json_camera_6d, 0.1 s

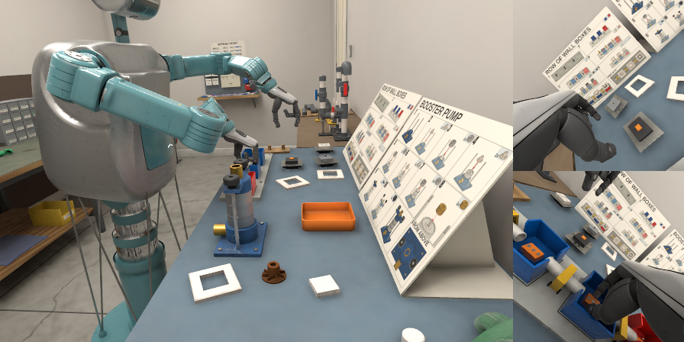R -28 -12 1127, 7 95 30, 99 -2 -15, 6, tips 15 32 124, 16 61 126, 6 44 69. L 112 -173 1224, 7 95 31, -99 3 14, 32, tips 15 -14 124, 15 -79 125, 6 -43 74. Base. Camera 382, -7 -95 -31
{"right": {"position": [-0.028, -0.012, 1.127], "rotation": [0.136, -0.309, 0.941, 0.988, -0.022, -0.150], "gripper": 0.006, "thumb": [0.015, 0.032, 0.124], "index": [0.016, 0.061, 0.126], "middle": [0.006, 0.044, 0.069]}, "left": {"position": [0.112, -0.173, 1.224], "rotation": [-0.121, 0.320, -0.940, -0.990, 0.027, 0.137], "gripper": 0.032, "thumb": [0.015, -0.014, 0.124], "index": [0.015, -0.079, 0.125], "middle": [0.006, -0.043, 0.074]}, "base": [0.000, 0.000, 0.000]}

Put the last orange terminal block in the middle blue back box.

{"right": {"position": [-0.027, -0.012, 1.128], "rotation": [0.136, -0.308, 0.941, 0.988, -0.022, -0.151], "gripper": 0.010, "thumb": [0.015, 0.029, 0.124], "index": [0.016, 0.063, 0.126], "middle": [0.006, 0.044, 0.069]}, "left": {"position": [0.112, -0.173, 1.224], "rotation": [-0.121, 0.320, -0.940, -0.990, 0.027, 0.137], "gripper": 0.032, "thumb": [0.015, -0.013, 0.124], "index": [0.015, -0.079, 0.125], "middle": [0.006, -0.043, 0.074]}, "base": [0.000, 0.000, 0.000]}
